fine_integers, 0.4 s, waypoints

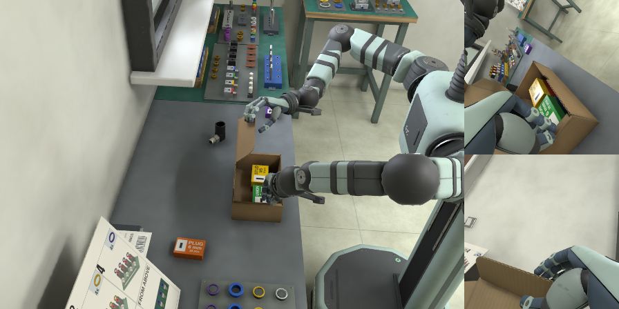R 545 23 238, 43 77 -47, 68 7 73, 30, tips 12 18 104, 17 61 105, 3 61 105, -11 61 102. L 477 161 92, 19 1 -98, -19 98 -2, 0, tips 10 -33 103, 19 -40 105, 3 -41 105, -10 -43 102. Base. Camera 488 959 936, 10 -75 -66, -99 -15 3
54473,2278,23798,-13930,-22655,-15948,3048,1245,1790,10408,1723,6111,10522,323,6086,10496,-1061,6081,10228,47657,16073,9159,-2896,29317,-64,0,1036,-3299,10308,1895,-4029,10488,316,-4124,10469,-1031,-4309,10198,0,0,0

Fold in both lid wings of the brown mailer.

52535,-4250,25345,-16800,-20166,-13479,3073,1275,1799,10401,1724,6104,10524,292,6103,10507,-1057,6153,10207,48927,18094,12970,-8606,29511,-2910,3344,1077,-1549,10415,1889,-6243,10594,312,-6040,10532,-1059,-6136,10219,0,7,3
